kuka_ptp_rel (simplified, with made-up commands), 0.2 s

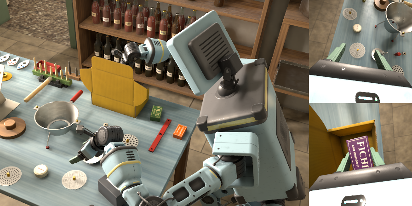R joints 112 45 -75 81 -112 81 41, 674 -320 120, 39 -4 -92, -10 -99 0, 55. L joints 105 54 -63 107 -121 74 41, 633 270 194, 66 -12 -74, -17 -99 1, 86. Torso joints 369. Base. Camera 166 1168 1265, 15 -76 -64, -97 -24 5

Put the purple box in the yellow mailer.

R: PTP_REL {A1 0.00, A2 -2.22, A3 -0.35, A4 -2.84, A5 -1.13, A6 0.03, A7 1.94}
R: GRIP(51.0)
L: PTP_REL {A1 -0.03, A2 0.00, A3 0.00, A4 -0.08, A5 0.02, A6 -0.06, A7 -0.06}
